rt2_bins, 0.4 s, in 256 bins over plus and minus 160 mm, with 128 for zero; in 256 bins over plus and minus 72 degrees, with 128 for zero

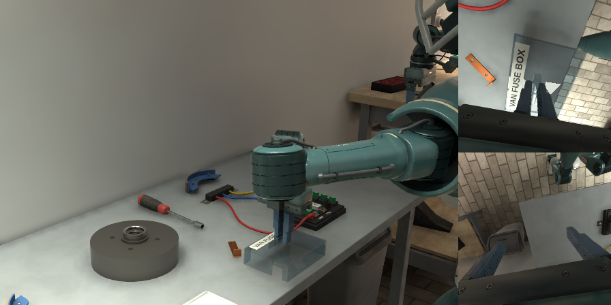R 288 -385 247, 0 0 -100, 0 100 0, 110. L 326 250 70, 0 0 -100, -100 2 0, 11. Base. Camera -296 1274 652, 57 -76 -31, -79 -61 2

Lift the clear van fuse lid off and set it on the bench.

0 128 128 128 128 128 128 0 128 128 118 128 128 128 185 128 128 128
